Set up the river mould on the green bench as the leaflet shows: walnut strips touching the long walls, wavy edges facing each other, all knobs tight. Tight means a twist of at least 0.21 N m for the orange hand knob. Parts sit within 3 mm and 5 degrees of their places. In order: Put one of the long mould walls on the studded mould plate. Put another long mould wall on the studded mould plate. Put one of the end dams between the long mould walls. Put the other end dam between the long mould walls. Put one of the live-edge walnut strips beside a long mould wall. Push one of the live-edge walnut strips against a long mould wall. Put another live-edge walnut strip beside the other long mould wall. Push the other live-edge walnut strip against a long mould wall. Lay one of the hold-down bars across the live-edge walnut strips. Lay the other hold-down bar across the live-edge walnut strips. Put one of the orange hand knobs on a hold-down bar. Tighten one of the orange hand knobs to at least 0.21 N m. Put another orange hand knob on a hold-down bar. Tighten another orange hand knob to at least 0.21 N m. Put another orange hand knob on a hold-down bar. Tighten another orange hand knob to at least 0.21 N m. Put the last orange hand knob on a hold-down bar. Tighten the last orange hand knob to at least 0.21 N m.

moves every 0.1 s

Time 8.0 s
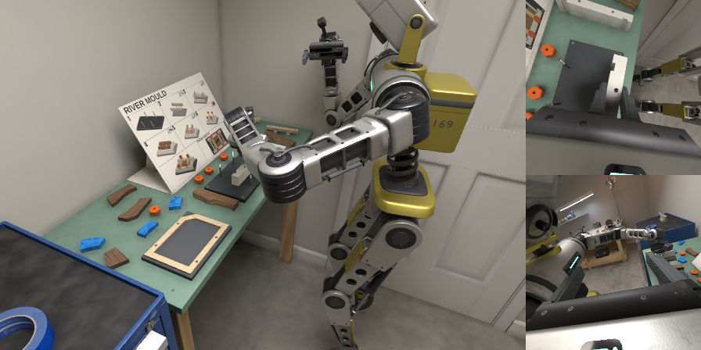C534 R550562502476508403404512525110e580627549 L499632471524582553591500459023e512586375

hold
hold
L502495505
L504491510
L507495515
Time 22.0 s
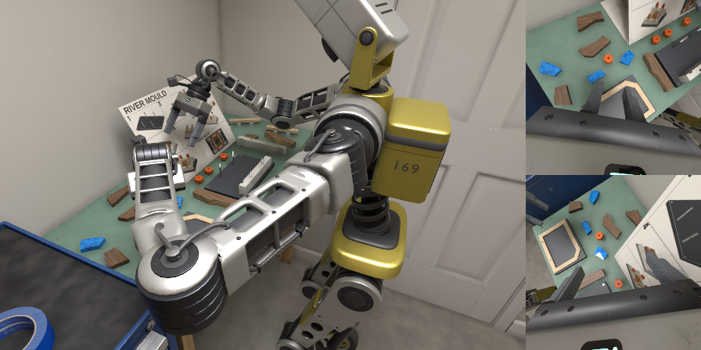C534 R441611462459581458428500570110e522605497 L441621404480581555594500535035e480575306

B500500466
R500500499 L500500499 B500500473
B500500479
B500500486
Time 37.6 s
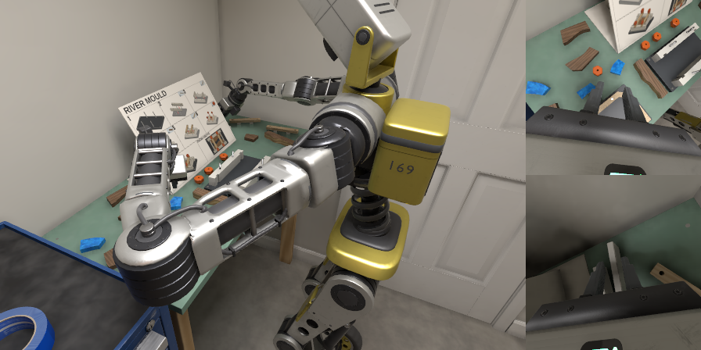C534 R454646575440578520553519583026e542592519 L441621414484581556596500528035e471575314

R500505500
R500505500
R499505500
R500505500
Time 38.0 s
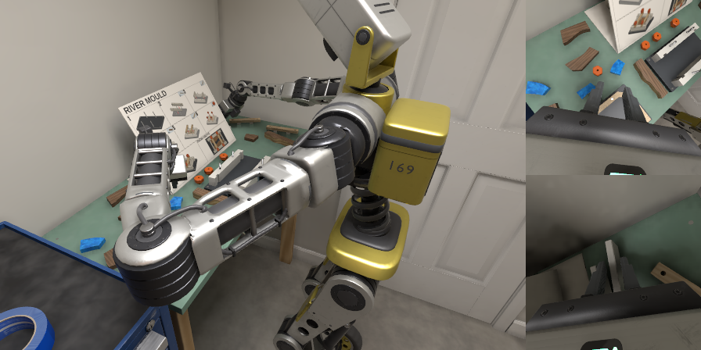C534 R454648575440578520553519583026e540592517 L441621414484581556596500528035e471575314

R500503500
R500502500
hold
R500500500
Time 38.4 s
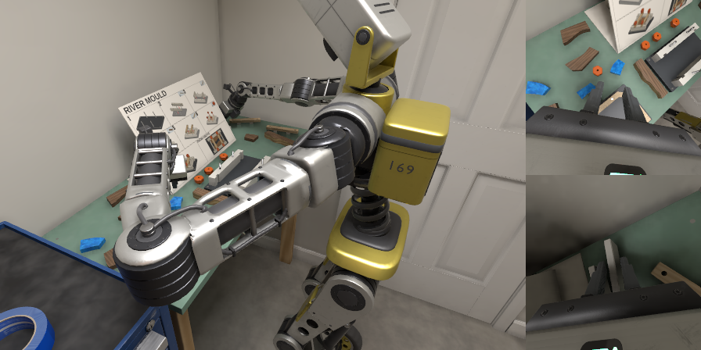C534 R454649575440578520553519583026e539592517 L441621414484581556596500528035e471575314

R500500500500500500474
hold
hold
hold
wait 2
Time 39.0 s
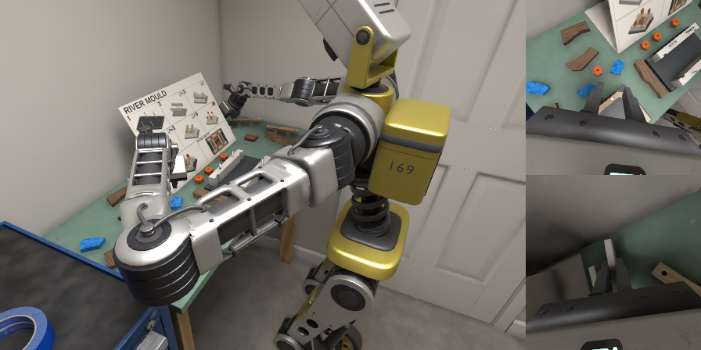C534 R454649575440578520553519583011e539592517 L441621414484581556596500528035e471575314

R502489500
R504479499
R514481495501499499500
R522489490
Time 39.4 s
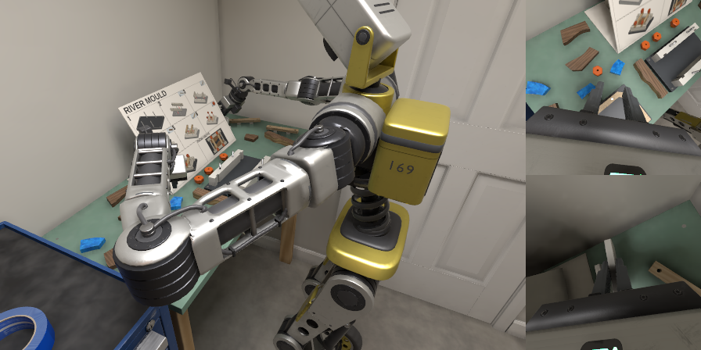C534 R456643574441578521553518583011e548593522 L441621414484581557596500527035e471575314

R527493487501499499500
R533493483501498499500
R540494477502497499500
R543495472502497498500
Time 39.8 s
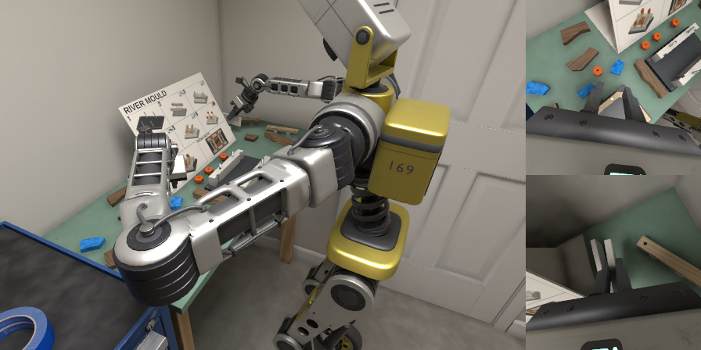C534 R471640567441578522551515585011e571595529 L441621414484581557596500527035e471575314

R541495468502498498500
R535495464502498498500
R530495460502497498500
R524495456502497498500
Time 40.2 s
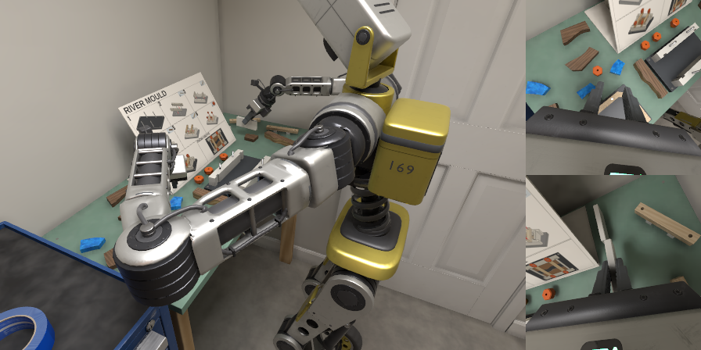C534 R488637552443579523548510587011e590590531 L441621414484581557596500527035e471575314

R518496453502497498500
R512496451502498499500
R507495450502498499500
R502495449502498498500
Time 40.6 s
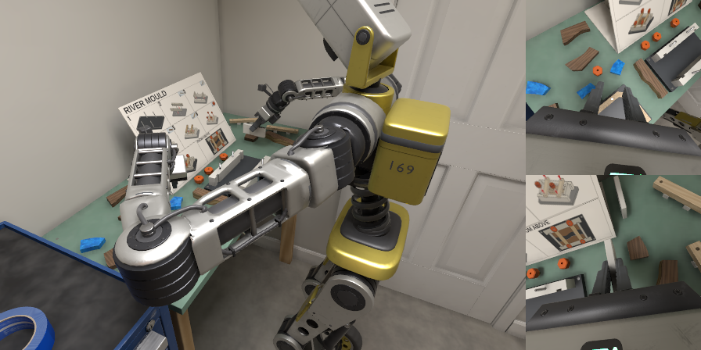C534 R494635530443579524546506589011e596588530 L441621414484581556596500528035e471575314

R499496449502498498500
R496497450502498499500
R495497450502498499500
R495497455502498499500
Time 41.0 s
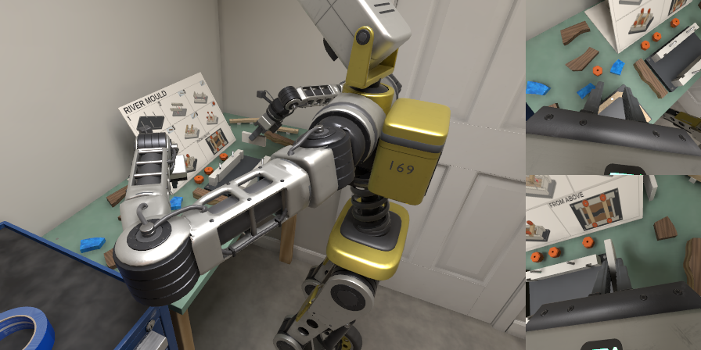C534 R494634508444579525543502590011e588596529 L441621414484581556596500528035e471575314

R495498462
R496502474501499500500
R497506485
R499507493
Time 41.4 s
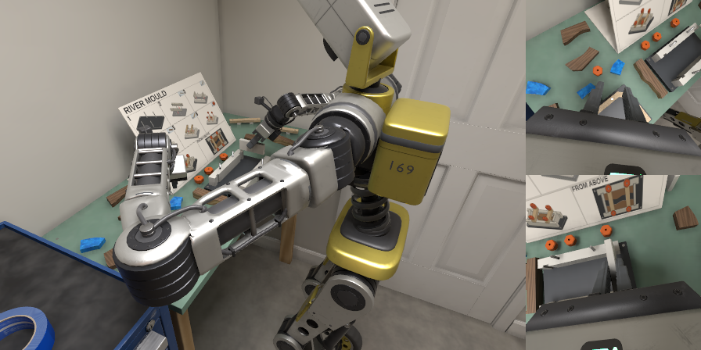C534 R493635496444579525542500591011e579603526 L441621414484581556596500528035e471575314

R500505498
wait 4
R500500500
hold
hold
hold
